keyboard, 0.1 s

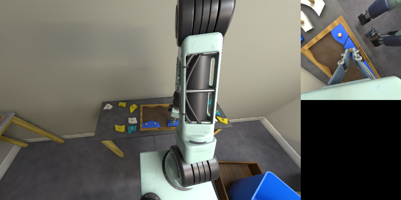R 162 671 344, 0 100 -1, -27 -1 -96, 11. Base. Camera 741, 0 78 62, 100 0 0

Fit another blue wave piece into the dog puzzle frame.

> a1 f2 x4
